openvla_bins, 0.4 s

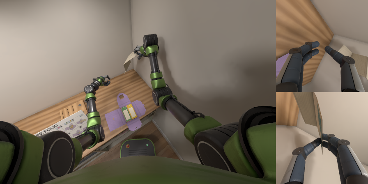R -11 -337 778, -57 -29 77, -58 -53 -62, 0, tips 0 -8 145, 12 5 146, -12 5 146. L -294 -117 922, 31 -20 93, 28 -91 -29, 14, tips 0 16 145, 12 -15 147, -12 -15 147. Base. Camera 1732, 0 -53 -85

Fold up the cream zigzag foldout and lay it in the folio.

128 116 109 128 128 128 0 128 128 128 128 128 128 128 128 128 128 116 109 128 128 128 29 128 128 128 128 128 128 128 128 128 128 128 128
